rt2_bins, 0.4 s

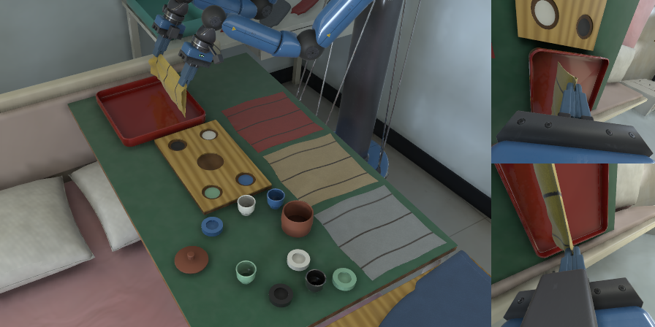R 668 -187 149, 50 2 -87, 87 3 50, 4. L 660 17 149, 50 2 -87, 86 3 50, 3. Base. Camera 1183 1352 1097, -36 -64 -67, -88 48 2

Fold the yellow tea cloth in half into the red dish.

0 128 128 128 128 128 128 238 128 128 128 128 128 128 243 128 128 128
